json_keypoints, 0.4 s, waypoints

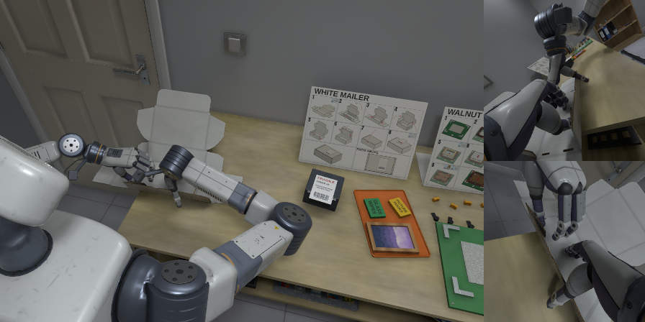R 492 -18 23, -8 -8 -99, 82 56 -11, 96, tips 15 -13 123, 21 108 123, 4 103 125, -12 107 122, -28 101 104. L 487 78 54, 10 -45 -89, -20 86 -46, 33, tips 14 -23 125, 21 -71 125, 4 -71 125, -12 -72 121, -28 -74 109. Base. Camera -140 -375 894, 67 15 -72, 24 -97 2
{"right": {"points": [502.1, -8.9, 142.2, 444.4, -50.6, 29.5, 539.5, 14.6, 16.4], "thumb": [15.4, -12.9, 122.8], "index": [21.3, 108.0, 123.4], "middle": [4.2, 103.1, 125.4], "ring": [-12.2, 107.0, 121.7], "little": [-27.7, 100.7, 104.2]}, "left": {"points": [475.0, 132.3, 160.9, 481.7, 101.2, 42.1, 492.6, 55.1, 66.8], "thumb": [13.7, -22.9, 124.7], "index": [21.0, -71.2, 125.3], "middle": [3.7, -71.4, 125.0], "ring": [-12.4, -72.0, 121.4], "little": [-27.5, -74.3, 109.3]}, "base": [0.0, 0.0, 0.000]}

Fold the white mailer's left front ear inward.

{"right": {"points": [506.5, -8.3, 126.9, 442.9, -52.9, 18.6, 537.3, 11.7, -1.2], "thumb": [15.3, -12.6, 123.1], "index": [21.5, 106.3, 124.1], "middle": [4.2, 112.3, 126.4], "ring": [-12.1, 107.2, 121.6], "little": [-28.5, 104.1, 102.1]}, "left": {"points": [486.8, 154.7, 199.4, 493.1, 121.4, 81.4, 503.0, 77.4, 105.5], "thumb": [15.0, -25.1, 124.6], "index": [21.0, -70.7, 125.4], "middle": [3.7, -70.7, 125.2]}}
